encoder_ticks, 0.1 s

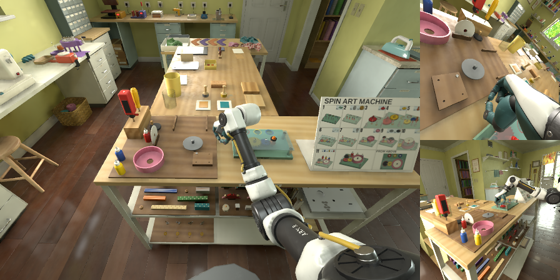R joints 32 16 89 24 -83 -13, 587 -304 70, 2 0 -100, 97 24 2, 0, tips 17 35 106, 19 54 108, 7 43 71, -10 41 64, -21 39 58. Torso joints 391. Base. Head -23 42. Camera 76 -35 617, 67 -29 -69, -39 -92 0
2412,2228,3061,2326,1102,1905,0,17,35,106,19,54,108,7,43,71,-10,41,64,-21,39,58,391,0,0,2048,1788,2530

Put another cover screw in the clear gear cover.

2439,2291,2999,2347,1138,1944,0,17,35,106,19,53,107,7,43,72,-10,41,64,-21,39,58,390,0,0,2048,1788,2530
